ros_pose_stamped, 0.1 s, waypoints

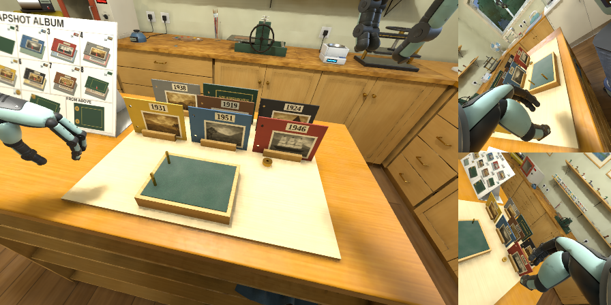R 424 -199 308, -1 0 -100, 100 0 -1, 28, tips 13 19 104, 20 59 105, 5 60 105. L 522 223 113, 0 0 -100, -25 97 0, 36, tips 13 -15 104, 20 -63 105, 6 -64 105. Base. Head -10 23. Camera 254 -16 334, 73 -16 -66, -17 -98 6
right_pose: {position: {x: 0.4237, y: -0.1986, z: 0.3083}, orientation: {x: -0.707, y: -0.707, z: 0.002, w: 0.002}}
right_gripper: {position: 0.0277}
right_thumb: {thumb_x: 0.0125, thumb_y: 0.0192, thumb_z: 0.1045}
right_index: {index_x: 0.0197, index_y: 0.0592, index_z: 0.1054}
right_middle: {middle_x: 0.0054, middle_y: 0.0598, middle_z: 0.1050}
left_pose: {position: {x: 0.5219, y: 0.2227, z: 0.1129}, orientation: {x: -0.128, y: 0.992, z: -0.002, w: 0.001}}
left_gripper: {position: 0.0356}
left_thumb: {thumb_x: 0.0129, thumb_y: -0.0154, thumb_z: 0.1044}
left_index: {index_x: 0.0197, index_y: -0.0634, index_z: 0.1055}
left_middle: {middle_x: 0.0056, middle_y: -0.0638, middle_z: 0.1052}
base: {forward: 0.0000, left: 0.0000, turn_left: 0.000}
head: {pan: -0.176, tilt: 0.403}

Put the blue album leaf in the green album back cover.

right_pose: {position: {x: 0.4235, y: -0.1982, z: 0.3086}, orientation: {x: -0.707, y: -0.707, z: 0.000, w: 0.000}}
right_thumb: {thumb_x: 0.0130, thumb_y: 0.0183, thumb_z: 0.1043}
right_index: {index_x: 0.0196, index_y: 0.0598, index_z: 0.1047}
right_middle: {middle_x: 0.0054, middle_y: 0.0599, middle_z: 0.1050}
left_pose: {position: {x: 0.5266, y: 0.2233, z: 0.1019}, orientation: {x: -0.129, y: 0.992, z: -0.001, w: 0.001}}
left_gripper: {position: 0.0355}
left_thumb: {thumb_x: 0.0129, thumb_y: -0.0146, thumb_z: 0.1046}
left_index: {index_x: 0.0196, index_y: -0.0635, index_z: 0.1054}
left_middle: {middle_x: 0.0055, middle_y: -0.0637, middle_z: 0.1053}
head: {pan: -0.161, tilt: 0.404}
